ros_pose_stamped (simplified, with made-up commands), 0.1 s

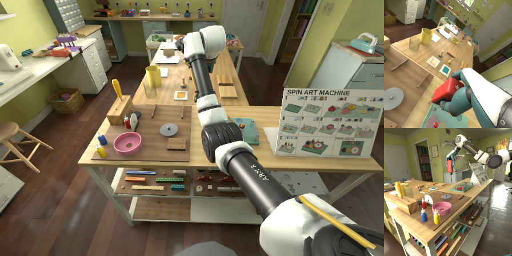R 668 -324 272, 4 7 -100, 93 -37 1, 36, tips 14 21 124, 23 71 126, 6 72 125, -10 43 56, -22 42 51. Base. Head -23 42. Camera 74 -40 617, 67 -28 -69, -39 -92 0
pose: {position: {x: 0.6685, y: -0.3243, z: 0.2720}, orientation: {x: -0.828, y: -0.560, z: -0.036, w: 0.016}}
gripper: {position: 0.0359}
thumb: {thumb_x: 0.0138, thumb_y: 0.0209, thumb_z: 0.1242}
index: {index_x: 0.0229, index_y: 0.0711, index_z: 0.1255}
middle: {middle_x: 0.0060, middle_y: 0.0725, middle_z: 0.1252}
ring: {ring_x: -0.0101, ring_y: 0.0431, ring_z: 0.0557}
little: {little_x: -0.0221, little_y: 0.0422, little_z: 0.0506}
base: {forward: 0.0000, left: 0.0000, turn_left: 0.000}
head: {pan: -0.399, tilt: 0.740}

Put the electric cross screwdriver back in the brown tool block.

pose: {position: {x: 0.6701, y: -0.3253, z: 0.2717}, orientation: {x: -0.828, y: -0.560, z: -0.035, w: 0.017}}
gripper: {position: 0.0212}
thumb: {thumb_x: 0.0164, thumb_y: 0.0546, thumb_z: 0.1124}
index: {index_x: 0.0214, index_y: 0.0535, index_z: 0.1205}
middle: {middle_x: 0.0052, middle_y: 0.0570, middle_z: 0.1198}
ring: {ring_x: -0.0108, ring_y: 0.0433, ring_z: 0.0561}
little: {little_x: -0.0217, little_y: 0.0423, little_z: 0.0507}
base: {forward: 0.0335, left: 0.0410, turn_left: 0.011}
